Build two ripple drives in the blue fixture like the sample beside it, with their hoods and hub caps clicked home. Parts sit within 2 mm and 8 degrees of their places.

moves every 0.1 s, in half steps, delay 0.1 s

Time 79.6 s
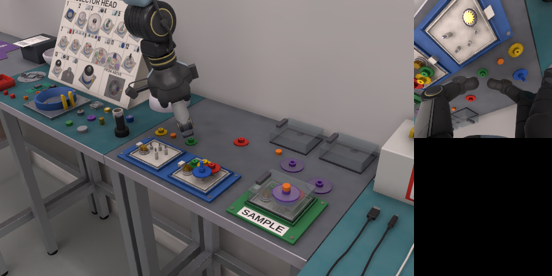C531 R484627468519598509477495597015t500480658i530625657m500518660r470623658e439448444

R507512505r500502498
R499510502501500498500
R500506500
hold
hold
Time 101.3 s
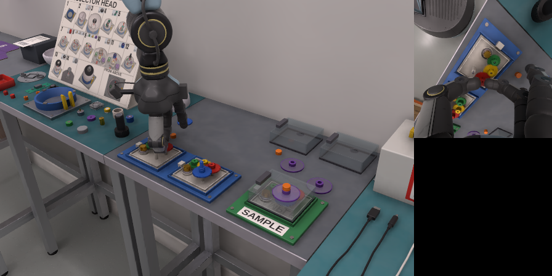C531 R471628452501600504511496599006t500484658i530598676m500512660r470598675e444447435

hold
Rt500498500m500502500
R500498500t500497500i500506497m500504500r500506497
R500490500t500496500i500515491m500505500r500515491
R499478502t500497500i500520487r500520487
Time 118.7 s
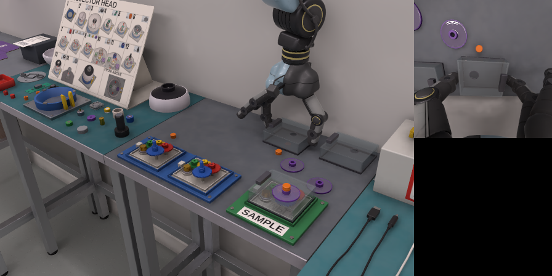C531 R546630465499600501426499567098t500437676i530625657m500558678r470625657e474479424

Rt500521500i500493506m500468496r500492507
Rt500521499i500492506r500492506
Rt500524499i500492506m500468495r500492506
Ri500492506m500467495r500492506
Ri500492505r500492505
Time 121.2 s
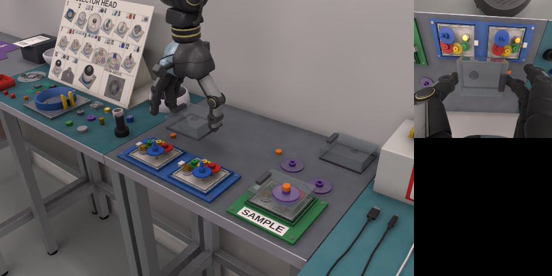C531 R485612456500600500424500565094t500438676i530595676m500555678r470595676e442440424

R413500487
R437500490
R462500493
R482500497
hold
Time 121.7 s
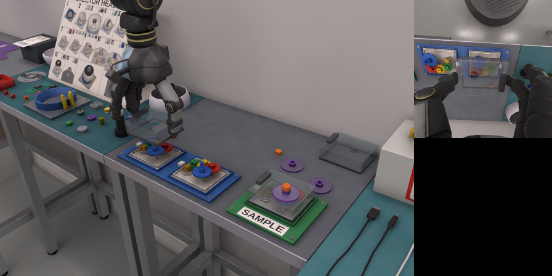C531 R466612453501600501423500564094t500438676i530595676m500555678r470595676e434435426

R498500499499500502500
R500500500
hold
R500502500502500501500
R499508497506500502500
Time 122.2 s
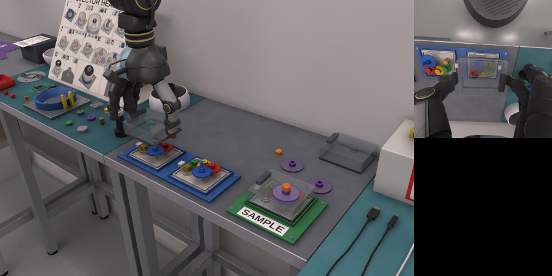C531 R465612453500600500423500564094t500438676i530595676m500555678r470595676e434435426

R500518496507500503500
R500524494507500503500
R500532496507500503500
R499540497
R500540500
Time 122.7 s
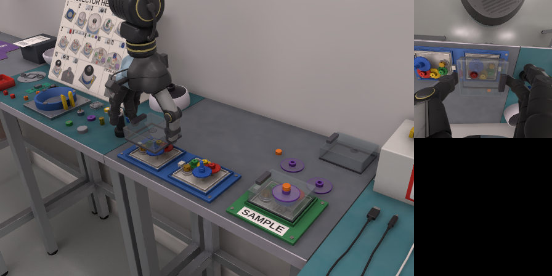C531 R465616452498600505423496564094t500438676i530595676m500555678r470595676e441438422

R499534502
R500522500
R499516497
R499510502
R498506506
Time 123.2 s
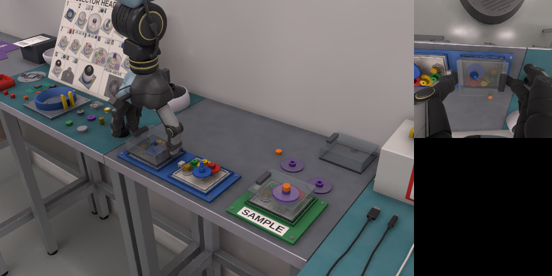C531 R465625452497600506423494564094t500438676i530595676m500555678r470595676e447444424

R500502506498500499500
R500502506496500499500
R500504504494500498500
R499506502494500500500
R500506500
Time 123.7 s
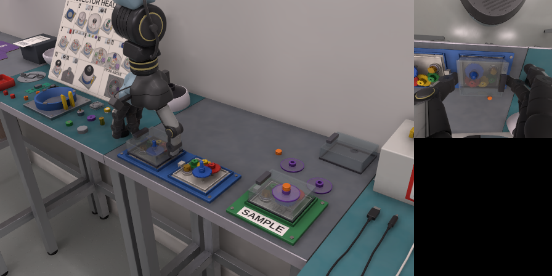C531 R464626453498600504423496564094t500438676i530595676m500555678r470595676e446445429

R500504500498500499500
R501502498498500499500
hold
hold
R498502499t500524498m500465494r500499500
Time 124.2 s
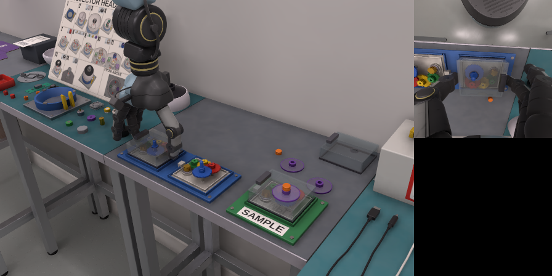C531 R465627453498600502423498564094t500438676i530595676m500555678r470595676e445446432

R498506499
R498508499
R500510500
R500512500
R500514500
R498516499
R497518501
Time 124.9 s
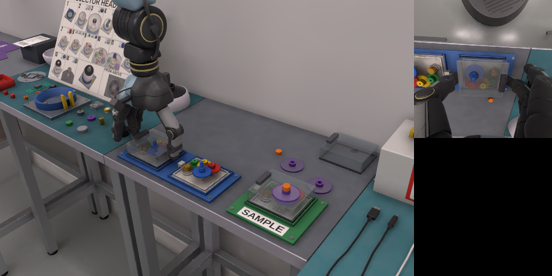C531 R465627453499600502423498564093t500439676i530595676m500555677r470594676e445446432

hold
hold
R500518500
hold
hold
R498518499t500535496i500501500m500450488r500501499
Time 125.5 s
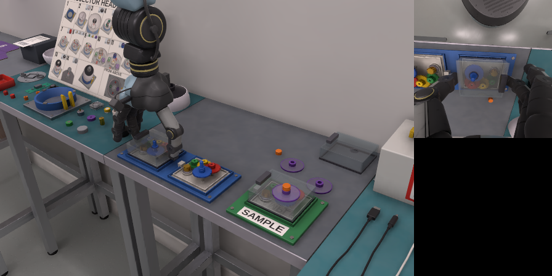C531 R465628453499600502423498564093t500438676i530595676m500555677r470594676e445446433

R498520499t500539494m500444485
Rt500540495i500499500m500443485r500501500
R498522499
Rt500540494
Rr500499500
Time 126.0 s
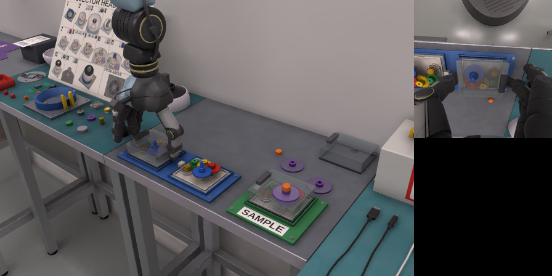C531 R465628453499600501423498564093t500439676i530594676m500555677r470596676e445447433

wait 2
R498518499t500520499m500469496
R498514499t500499500m500499501
R498508499m500500501
R498502499m500500501
R500496500t500500501m500500501
R500492500t500499501i500502499m500501500r500502499
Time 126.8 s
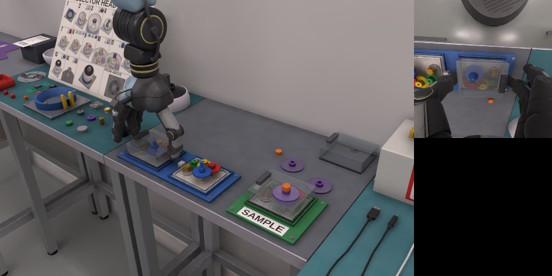C531 R464628453498600502423498564098t500436675i530594676m500557677r470594676e445447432

Rt500495501i500504498m500504500r500504498
R500494500t500490501i500516491m500508500r500517491
R498484499t500491500i500520489m500510500r500520489
R500470500i500516490m500506500r500516490
R500462500i500515490r500514490
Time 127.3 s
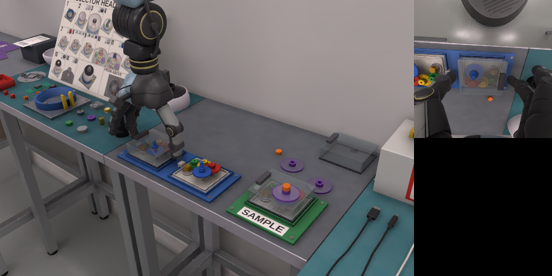C531 R464626453498600502423498564113t500428676i530608669m500565678r470609669e444445431

R500462500t500500499r500510492
R500476500i500507494r500507494
Rt500503500i500503497
Ri500502498r500504496
Rt500503500i500503497
